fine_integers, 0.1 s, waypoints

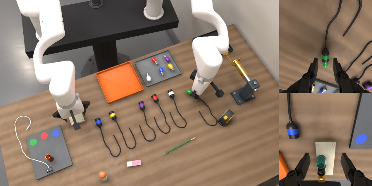R 677 -239 69, 0 0 -100, 12 -99 0, 76. L 709 341 72, 0 0 -100, 61 -80 0, 39. Camera 1182 -100 1195, -42 14 -90, 27 96 2
67660,-23947,6872,-31323,-1959,30,7598,70887,34111,7161,29766,10029,7,3881

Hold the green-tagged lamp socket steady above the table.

67547,-23847,2261,-31361,-1967,-35,7600,70731,34142,2812,29706,10145,53,3883
